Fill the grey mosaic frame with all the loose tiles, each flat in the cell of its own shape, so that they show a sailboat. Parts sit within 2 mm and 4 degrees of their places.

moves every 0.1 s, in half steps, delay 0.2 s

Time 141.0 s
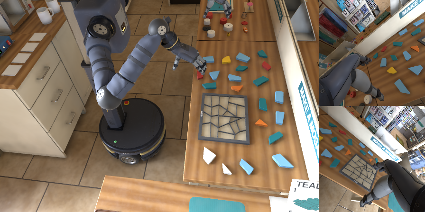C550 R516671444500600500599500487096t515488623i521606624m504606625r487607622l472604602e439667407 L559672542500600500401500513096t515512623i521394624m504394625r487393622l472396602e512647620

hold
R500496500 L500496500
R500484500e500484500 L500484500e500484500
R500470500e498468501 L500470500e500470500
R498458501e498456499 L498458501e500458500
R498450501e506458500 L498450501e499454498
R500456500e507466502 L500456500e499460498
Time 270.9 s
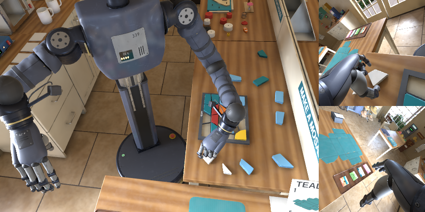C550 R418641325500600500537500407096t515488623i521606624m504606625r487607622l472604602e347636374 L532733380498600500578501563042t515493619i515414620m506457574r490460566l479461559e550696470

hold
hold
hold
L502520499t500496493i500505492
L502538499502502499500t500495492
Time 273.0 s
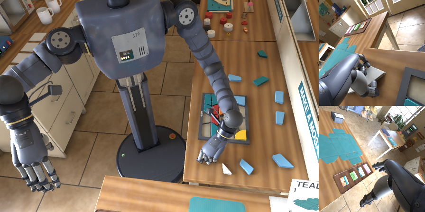C550 R418641325500600500537500407096t515488623i521606624m504606625r487607622l472604602e347636374 L532742379499600500577501564026t516481607i516424607m506457568r490460560l479460554e547697470

L510468520501474502500m500500497l500499498
L519470538499450504500m500499498r499499499e475508569
L528478557499428504500e451512594
L532488564499418504500e431512598
L531494562502416506500m500499499r500499499l500499499e414510586
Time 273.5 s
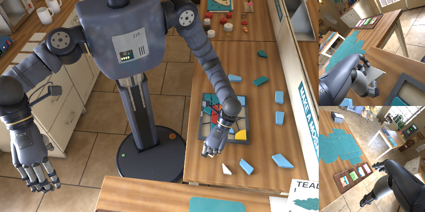C550 R418641325500600500537500407096t515488623i521606624m504606625r487607622l472604602e347636375 L536734385497600499555503584026t516481607i516424607m506456564r490459557l479459551e546698479

L531500562502416506500e396508568
L533502561504416505500e391504555
L534502563506414507500e418492549
L531502562506416507500e451484549
L531502562506416507500e470482543
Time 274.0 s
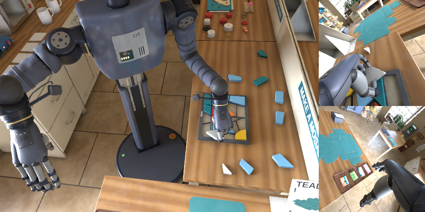C550 R418641325500600500537500407096t515488623i521606624m504606625r487607622l472604602e347637374 L544733401493600496485503599027t516481607i516424607m506455563r490458556l478458551e521700501

L533502561506416507500e480486532
L533504561506416507500e488490524
L528506559506420507500e500494515
L522508544505440505500e510496508
L514510527505464503500e515498502
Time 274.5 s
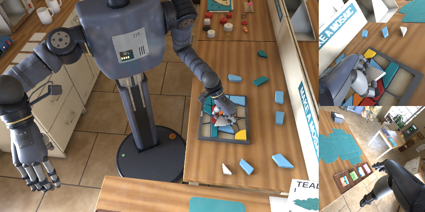C550 R418641325500600500537500407096t515488623i521606624m504606625r487607622l472604602e347637374 L553734418489599494418495558027t516481607i516424607m506455563r490458556l478458551e513696512

L508508512505484503500e510500499
L502502501502494501500e503500497
Le501500498
L498500501
hold
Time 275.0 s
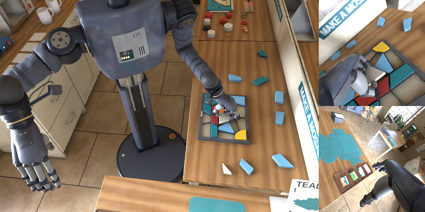C550 R418641325500600500537500407096t515488623i521606624m504606625r487607622l472604602e347636374 L556735425488599493405491528027t516481607i516424607m506455563r490458556l478458551e515695513

L500508500499502498500
L500516500
L500518500
L500512500
L501506502
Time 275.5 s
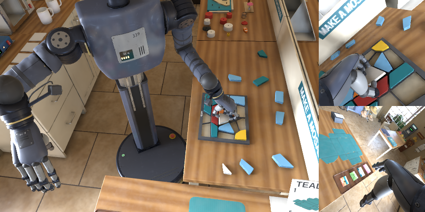C550 R418641325500600500537500407096t515488623i521606624m504606625r487607622l472604602e347636375 L556738425489599493405492529027t516481607i516424607m506455563r490458556l478458551e515695513

L503504503
L502502501504500501500
L502502499508500500500
L501502498506500500500
L500500500
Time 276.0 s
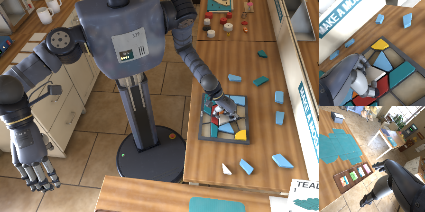C550 R418641325500600500537500407096t515488623i521606624m504606625r487607622l472604602e347636375 L556739425489599495405491529027t516481607i516424607m506455563r490458556l478458551e515695513

hold
hold
L500496500t501495499i501505499
L500490500t500498500i500502500
L500488500t500501500i500499500
L500488500t499502501i500498500
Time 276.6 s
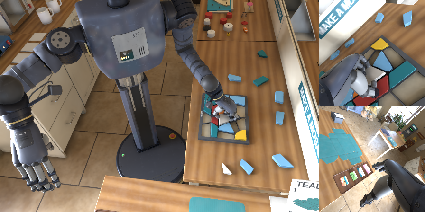C550 R418641325500600500537500407096t515488623i521606624m504606625r487607622l472604602e347636375 L556739425489599497405490529027t516481607i516424608m506455563r490458556l478458551e515696512

L500484500t499503502i499497502
L501480498t499504504i499496504
L511482487499496498500t499505505i499495506m500501505r500500503l500501504
L526486472499490498500m500502507r500501504l500501503
L548490448497482497500i500499502m500502507r500502507l501502506
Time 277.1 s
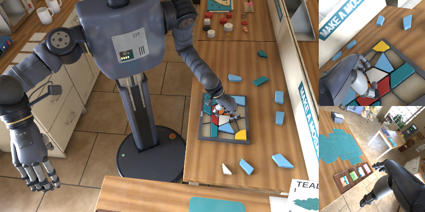C550 R418641325500600500537500407096t515488623i521606624m504606625r487607622l472604602e347636375 L556735425489599497405490529033t515485609i515420610m506455563r490458556l478458551e516696511

L568492423496476493500t500501501m500500506r500500504l500500503e533534400
L578496412496472493500m500500504r500500504l500500503e549528391
L580498412494472493500m500499503r500500502l500500502e550516393
L578498412492472494500m500500502r500500502e551504399
L576498413492472492500r500500502e547496398
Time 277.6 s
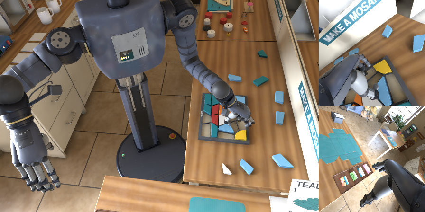C550 R418641325500600500537500407096t515488623i521606624m504606625r487607622l472604602e347637374 L569732411493600493401494514037t515489613i515417614m506457572r490459563l478460556e524703490

L576498415492472492500r500501501l500500501e536490395
L576500413492472494500r500501501e529482393
L576504413492472494500e529474393
L572510416490474494500l501501501e538464405
L553514438493480496500e541466437
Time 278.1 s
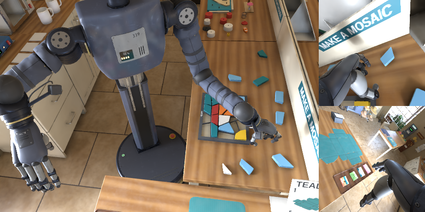C550 R418641325500600500537500407096t515488623i521606624m504606625r487607622l472604602e347637374 L593732384503599485401500484037t515489613i515417614m506457574r490460566l478460559e535702460

L534514466495488497500e527476463
L515510486
hold
hold
hold
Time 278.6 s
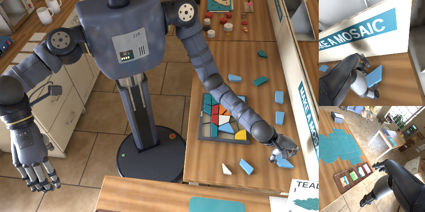C550 R418641325500600500537500407096t515488623i521606624m504606625r487607622l472604602e347637374 L606735369508598481405502469037t515489613i515417614m506457574r490460566l479461560e543694444

L502516499t501497495i501504494
L502532501500498500500t501495494i501505494
L501532502i501505495
L498526501t500496497i500504498
L498514501t501495498i500504499
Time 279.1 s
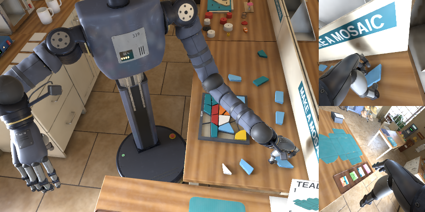C550 R418641325500600500537500407096t515488623i521606624m504606625r487607622l472604602e347637374 L606738369508598481405502468032t516486609i516421609m506457574r490460566l479461560e542694444

L500504500t501495499i501505500
Lt501495500i501505500
Li500505500
Lt500501500i500501500
Lt500499499i500503499m500500498r500500499l500500499
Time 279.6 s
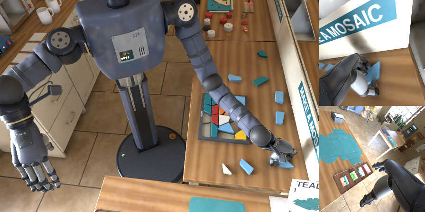C550 R418641325500600500537500407096t515488623i521606624m504606625r487607622l472604602e347637374 L606742370508598481405502468023t516480606i517427608m506457574r490460566l479461560e542695444

Lt500496499i501505498m500500497r500500497l500500497
Lt500494499m500500497l501500497
Lt500494499i501507498m500500497r500500497
Lt501493498m500500497r500500497l501499497
Lm500500497
L500492500m500500497r500500497l500500498
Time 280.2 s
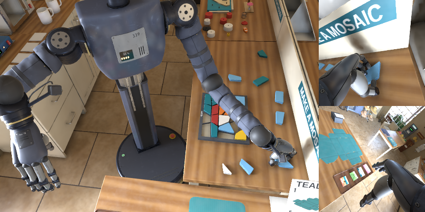C550 R418641325500600500537500407096t515488623i521606624m504606625r487607622l472604602e347637374 L606742370508598481405502468021t516479606i517429607m506457571r490460563l479461557e542694444

L499482502m500500497r500500497l500500498
L492472517500504500500
L481466538501510502500t500494498m500500497r500499498l500499498
L466470572503520503500
L451478602505528503500e490530623
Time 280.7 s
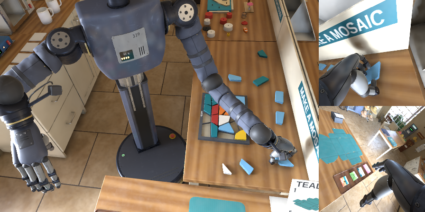C550 R418641325500600500537500407096t515488623i521606624m504606625r487607622l472604602e347637374 L605738371508598481405502469021t517479607i517429608m506456566r491460559l479460553e542695446

L442488615505530503500m500499498r499499499l500499499e487522641
L443496617505530505500e483508642
L442500615506530507500e481492642
L442502615505530505500m500499500r500499499e479478645
L442502615504532505500e476464646
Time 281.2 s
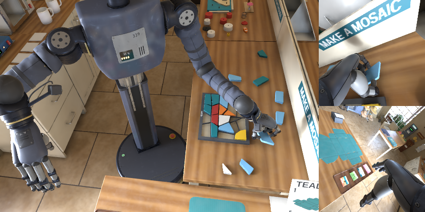C550 R418641325500600500537500407096t515488623i521606624m504606625r487607622l472604602e347637374 L592733398501599484400500493021t517479607i517429608m506456563r490459557l478459551e538701478

L442500615504532507500e473446644
L444502615504530507500e470428641
L447506610502528506500e467416629
L460506581501522504500
L474508549501514504500
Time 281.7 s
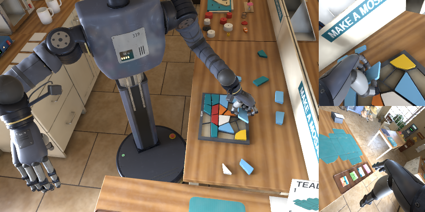C550 R418641325500600500537500407096t515488623i521606624m504606625r487607622l472604602e347636374 L577733426493599488402495520022t517479607i517429608m506455563r490458556l478459551e531689518

L489506522
hold
L500502500
hold
hold
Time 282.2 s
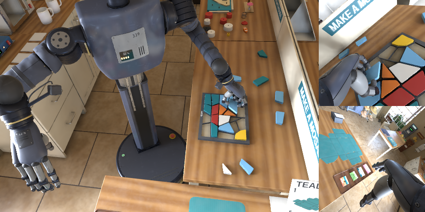C550 R418641325500600500537500407096t515488623i521606624m504606625r487607622l472604602e347637374 L569735442488599490406492534022t517479607i517429608m506455563r490458556l478459551e526678532

hold
L499508502
L499516502499502498500
L500516500
L500510500
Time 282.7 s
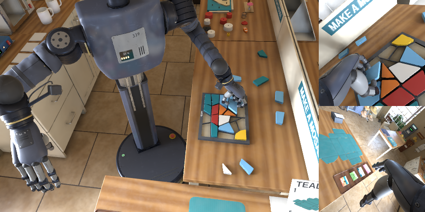C550 R418641325500600500537500407096t515488623i521606624m504606625r487607622l472604602e347637374 L569736442488599490406492533022t517479607i517429608m506455563r490458556l478459551e526678532

L501506498
L501504496
hold
hold
hold
